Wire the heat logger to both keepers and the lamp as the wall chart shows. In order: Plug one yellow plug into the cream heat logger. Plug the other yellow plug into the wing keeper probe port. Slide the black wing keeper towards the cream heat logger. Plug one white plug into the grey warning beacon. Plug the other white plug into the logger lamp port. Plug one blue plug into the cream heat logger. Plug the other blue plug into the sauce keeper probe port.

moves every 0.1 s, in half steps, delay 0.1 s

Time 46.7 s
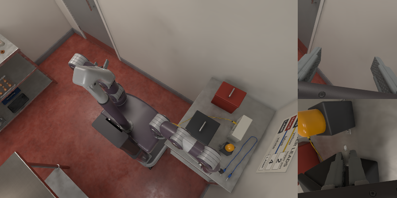C566 R588835291543576548454564439012e551724272 L382774455512526596596471496094e385692394

R531542543
R529542544
R528540540
R525534537
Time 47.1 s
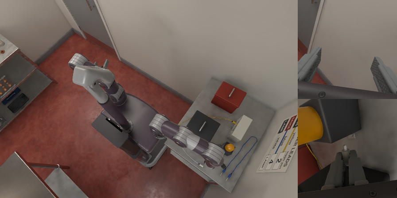C566 R595844300543576548454564439012e558732278 L382774455512526596596471496094e385692394

R521530530
R517524526
R514518520
R510512516
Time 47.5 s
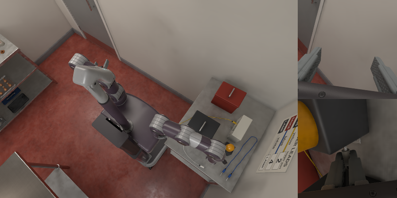C566 R599851306543576548454565439012e563739284 L383774455512526596596471496094e385692394

R506506509
hold
hold
hold
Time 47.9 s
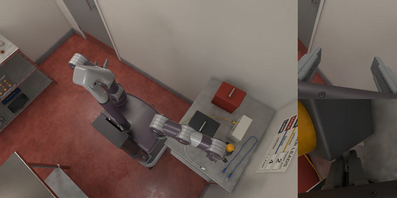C566 R601853308543576548454565439012e564741285 L383774455512526596596471496094e385692394

hold
R500500500
R504500499
R506500497
R506498497
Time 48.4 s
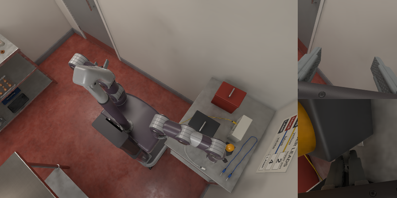C566 R602853308543576548454565439012e564741285 L382774455512526596596471496094e385692394

R506498497
R506498497
R504498496
R507500496
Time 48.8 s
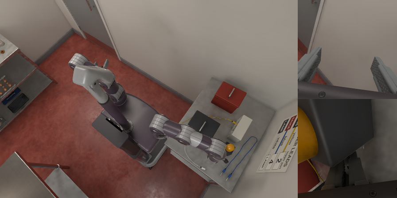C566 R602853307543576548454565439012e564741285 L382774455512526596596471496094e385692394

hold
R506500497
hold
hold
R506500497
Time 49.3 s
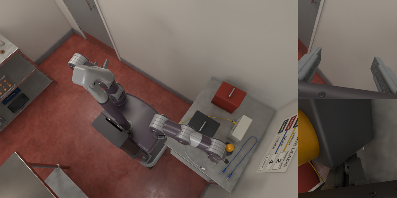C566 R603852306543576548454565439012e564742285 L382774455512526596596471496094e385692394

R507500496
R510500496
R511500494
R513500493
R513500493
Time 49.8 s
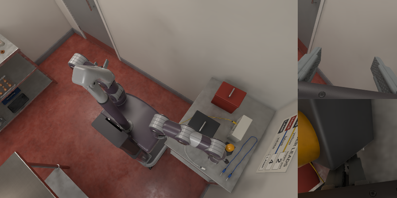C566 R603852306543576549454565439012e564742285 L382775455512526596596471496094e385692394

hold
hold
R514500492
R516498490
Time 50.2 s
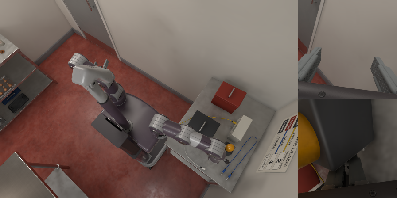C566 R603852306542576549454565439012e564742285 L382775456512526596596471496094e385692394

R517498489
hold
R516500490
R514498492
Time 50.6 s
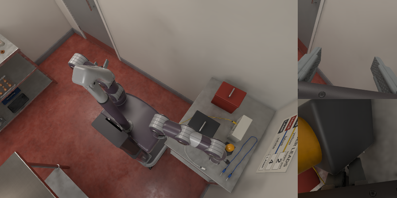C566 R604852305542576549454565439012e564742284 L382775455512526596596471496094e385691394

R516498490
hold
hold
R517500489
hold
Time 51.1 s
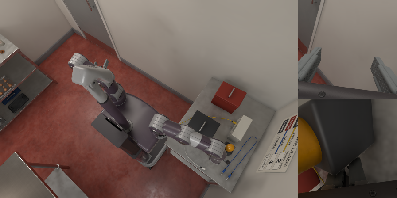C566 R604852305542576549454564439012e564742284 L382775456512526596596471496094e385692394

R518500487
R517500489
R513500493
R507498499
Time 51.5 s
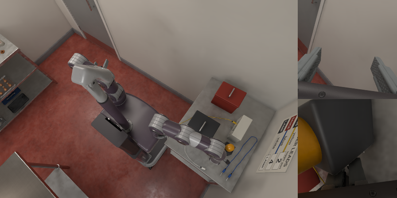C566 R604852305542576549454565439012e564743284 L382775456512526596596471496094e385692394

R503498500
R500498503
R497498503
R496498504
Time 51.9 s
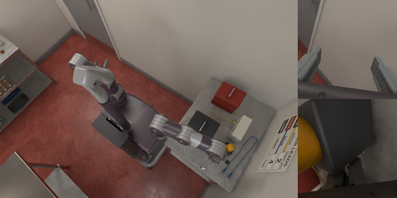C566 R604852305543576548454564439012e564742285 L383774455512526596596471496094e385692394

hold
hold
R497498503
R499498501500500500511
hold
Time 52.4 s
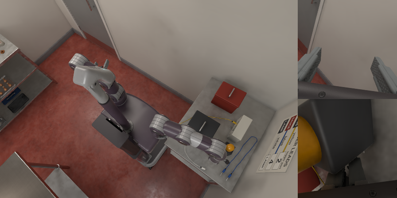C566 R604852305544576548454565439013e564742285 L383774455512526596596471496094e385692394

hold
hold
hold
R494494500
R487486499
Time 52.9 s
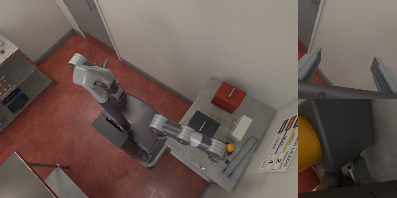C566 R604852306543576548454565439023e564741285 L383774455512526596596471496094e385692394

R480476491
R477468486
R476462479
R476458476
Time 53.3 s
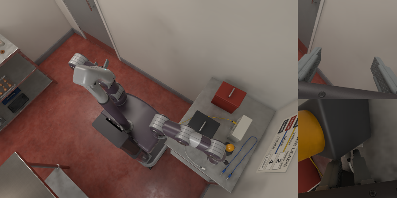C566 R601848304544576548454565439023e562737283 L383774455512526596596471496094e385692394

R485452484
R492444491497500500500
R493428493492500500500
R489412486483500500500
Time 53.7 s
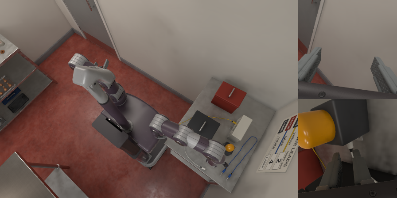C566 R597838300544577547454564439023e558727280 L382774455512526596596471496094e385692394

R486404477475502500500
R483404472469504500500
R483408469463506500500
R485410467460508500500
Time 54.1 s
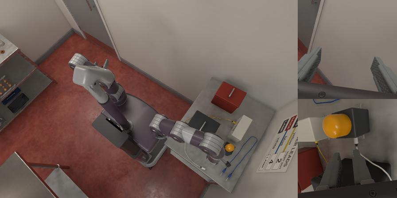C566 R594817294546584530452551429023e547701289 L382774455512526596596471496094e385692394

R483412466458512500500
R483414466458512500500
R483420469462512501500
R486428472466512500500
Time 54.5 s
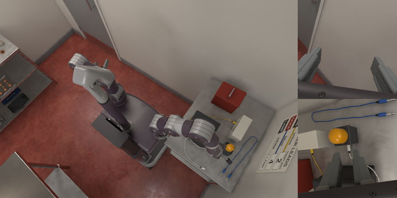C566 R591801288548588504447533422023e538688298 L382774455512526596596471496094e385692394

R487440476472510500500
R490458484482508501500
R494470491490506501500
R499474496493504501500
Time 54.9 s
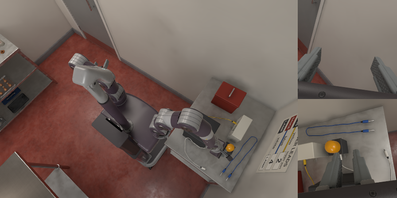C566 R588788283548586483441517421023e524681307 L382774455512526596596471496094e385692394

R497478494492504500500
R496482493492504500500
R492482491490504501500
R493480493490504501500
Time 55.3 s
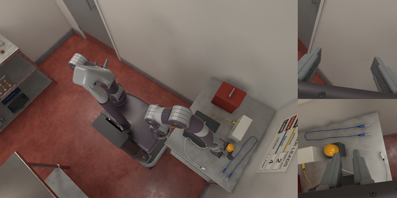C566 R588784281548585478440514422023e516685311 L382774455512526596596471496094e385691394

R496478493492504500500e476506513
R494466489489506500500e482486510 Le500500500
R490444479483510500500
R487432476482510499500
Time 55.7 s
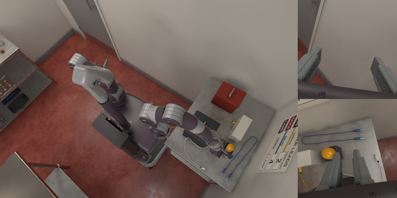C566 R586778279547583469436507423023e509684315 L382774455512526596596471496094e385691394

R486434477484508499500
R490454484489506500500
R496478493
hold
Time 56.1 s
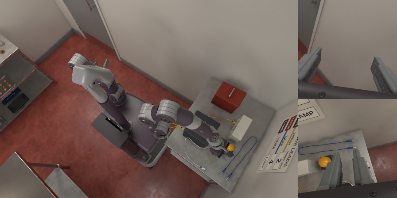C566 R583766275546579458432501427023e504680316 L382775455512526596596471496094e385692394

hold
hold
hold
B501500500
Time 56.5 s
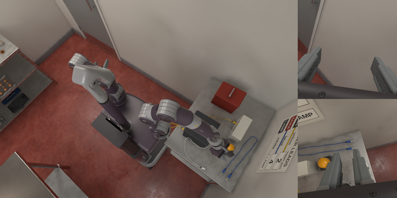C566 R583766275545579458432500427023e504680316 L382774455512526596596471496094e385692394

B509500501
B524499501
B540499502
B550498503
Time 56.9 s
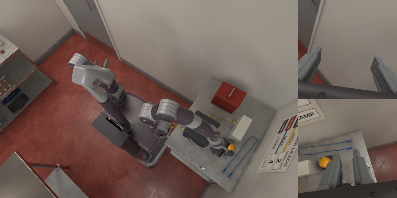C566 R586765278546579459432501427023e510680323 L385774458512525596596471496094e390692401

B552498503
B546499503
B534500502
B517500501
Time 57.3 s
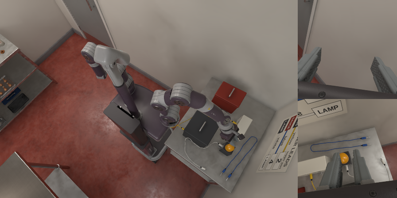C566 R602766298545579458433499426023e522680338 L399775477510527596596472497094e401692415

hold
hold
hold
hold
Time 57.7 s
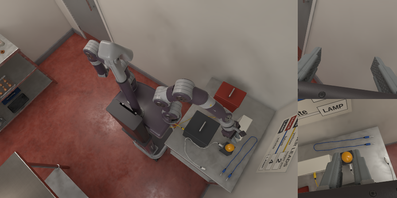C566 R601766298546579459433500426023e522680339 L398774476510526596596471497094e402692415

hold
hold
hold
hold
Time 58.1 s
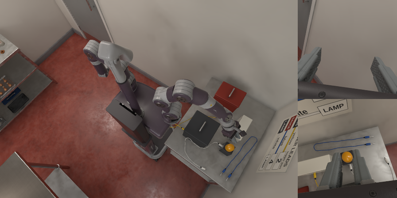C566 R602766299546579459433500426023e523680339 L399775477511526596596471497094e402692416

hold
R500504500 L500504500
R501516501e500516500 L501516501e500516500
R501528501e500530500 L501528501e503528500
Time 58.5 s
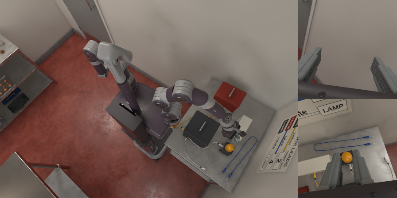C566 R602766298546579459433500426023e523680339 L399775477511526596596471497094e402692416

R501540501e500540500 L501540501e501540499
R501548501e503544500 L501548501e494548503
R500556500e504550499 L501554501e493554504
R500552500e503550500 L500552500e496552501
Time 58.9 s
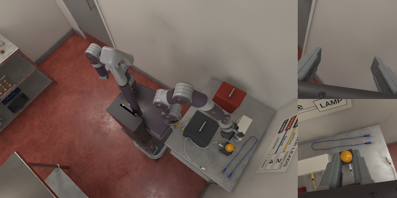C566 R602776299546579459433500426023e523690339 L399784477511526596596471497094e401703417

R501546501e500548500 L500546500e501546499
R501546501e500546500 L501546499e500546500
R500546500e500546500 L503546500e500546500
R500546500e500546500 L501544501e500546500
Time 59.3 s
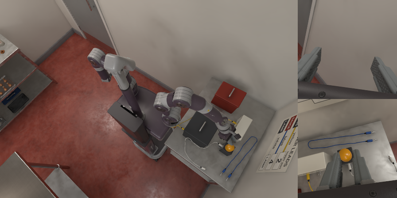C566 R602785299546579459433500426023e523698339 L399793477511526596596471497094e401710416

R500544500e499546501 L500542500e501544499
R501546501e500546500 L500546500e500546500
R501544501e500546500 L500546500e501546499
R501544501e499546501 L501544501e503544500
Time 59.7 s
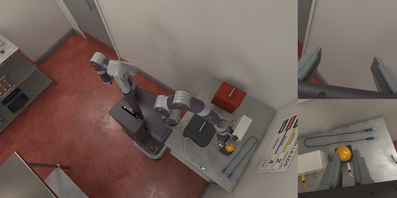C566 R602794299546579459433500426023e523707339 L399803477511526596596471497094e401720416

R500544500e499546501 L501544501e501544499
R500546500e500546500 L500546500e500546500
R500544500e500546500 L500544500e500546500
R500538500e497542500 L500538500e506538497
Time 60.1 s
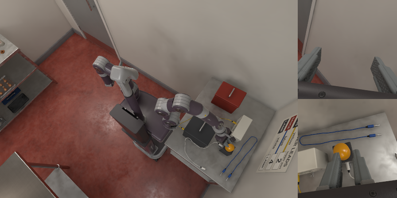C566 R602804299546579459433500426023e523717339 L399813477511526596596471497094e401729416

R500526500e494534503 L501526501e510528496
R501514501e496520501 L501514501e507516496
hold
L500500500
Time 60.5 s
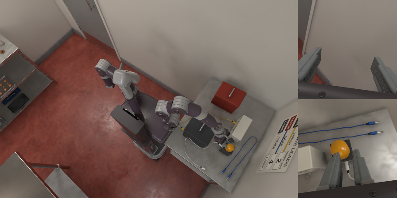C566 R602810299546579459433500426023e522724339 L399819477511526596596471497094e402736416

hold
hold
R499502496500500500503
R487512484499498501500
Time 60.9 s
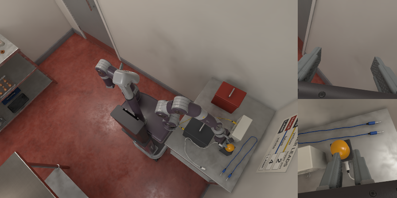C566 R602810299546579459433500426023e523724339 L399819477511526596596471497094e402736416

R472524469496496504500
R454538450494494508500
R442550436491490511505e507506479
R434558428496484516500e519504465 Le500500500
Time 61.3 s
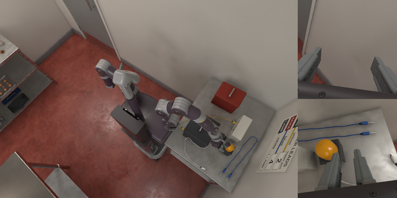C566 R595816291544579458436495423031e523724338 L399819477511526596596471497094e402736416

R431560428501480518500
R431564430508480520500
R434566436514480517500
R441568440518482513500
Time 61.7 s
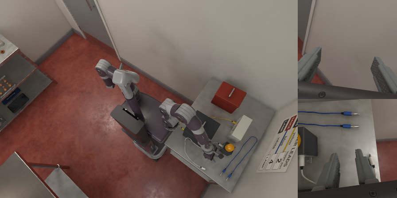C566 R581829276539586466448490415031e528725328 L399819477511526596596471497094e402736416

R447568446518486510503
R456562456517490509500
R466552466513494504500
R477544477506496503500
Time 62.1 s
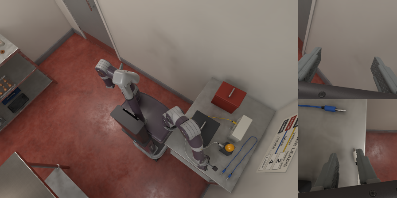C566 R571843265536592482458499409034e532729307 L399818477511526596596471497094e402736416

R487534487
R494518497
R499506501
hold
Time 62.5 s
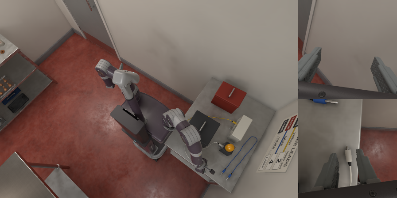C566 R568849263535592484459500409034e533735301 L399818477511526596596471497094e402736416

hold
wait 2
R503498500
hold
R503498503
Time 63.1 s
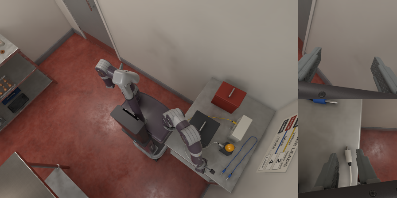C566 R568849262535592483459500409034e533735301 L399819477511526596596471497094e402736416

hold
hold
hold
R499510501
R497524503501502499500
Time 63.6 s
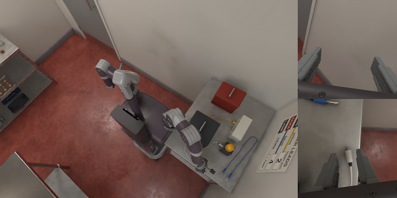C566 R569849263535592483459500409034e533735301 L399819477511526596596471497094e402736416

R496532504
R496534504
R497530503
R499524501
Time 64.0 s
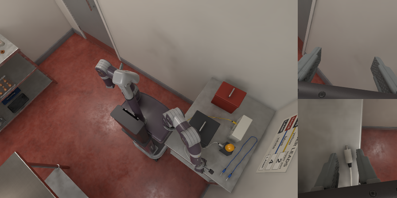C566 R568855263536592484458501409034e533740299 L399819477511526596596471497094e402736416

R499518501
R499512501
R500506503
R501500501
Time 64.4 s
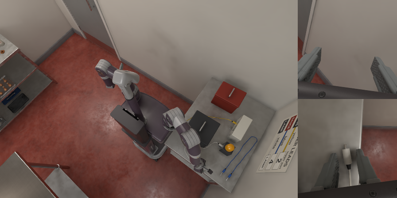C566 R567860263536592484458501409034e533744298 L399819477511526596596471497094e402736416

hold
R501498501500502500466
hold
R501500501500500500500
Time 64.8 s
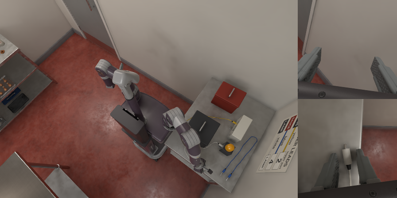C566 R568859263536592484457501410025e533744298 L399819477511526596596471497094e402736416

hold
R500498503
R499492501
R500482500
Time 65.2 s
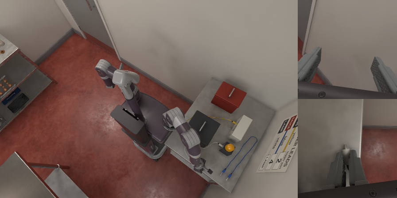C566 R567859263536592484457501410013e533744299 L399819477511526596596471497094e402736416

R501472501
R500464503
R501462501
R501464501
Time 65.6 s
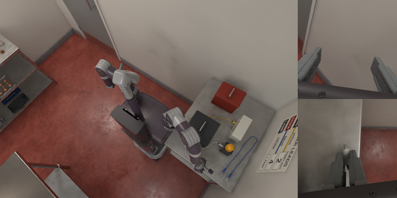C566 R567852263536592484457500410013e532738300 L399819477511526596596471497094e402736416

R501478501
hold
hold
hold
R510480507499500501500
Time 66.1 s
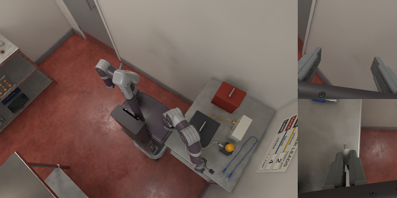C566 R567850263536592484457501410013e532735301 L399819477511526596596471497094e402736416

R523460517496502501500
R541444533496504501500
R552438547493508501500
R549444550494512500500
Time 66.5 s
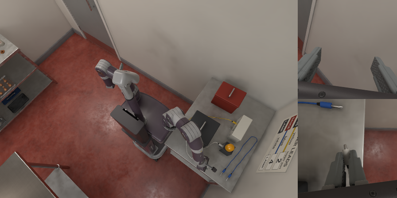C566 R572843266535592481456498410013e533730306 L399819477511526596596471497094e402736416

R539454548496516499500
R532460544496518499500
R528468543496518496500
R527476541497520494500
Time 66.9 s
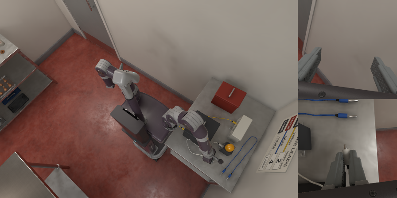C566 R580832276533591473446495416013e536722318 L399819477511526596596471497094e402736416

R524480541499522496500
R524482547497524497500
R531480560493528496500
R538476572487530493500e505498557
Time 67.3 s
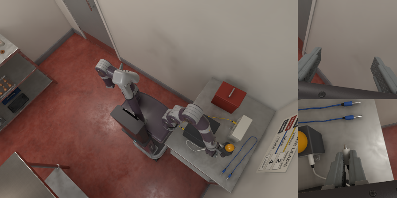C566 R586827286530589465432495427013e537718329 L399819477511526596596471497094e402736416

R541476584482520496500e510502558
R541478586476506504500e520506554
R542476582473490513500e517502531 Le493498504
R542478577472478520500e531508545
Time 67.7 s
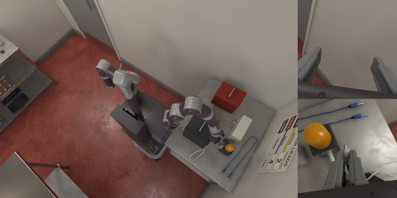C566 R594822304526582449424485437013e540719340 L399819477510526596596471497094e402736416

R539480574472474525500e535510547
R541482575473474527500
R542486579476478524500
R543500581477482520500
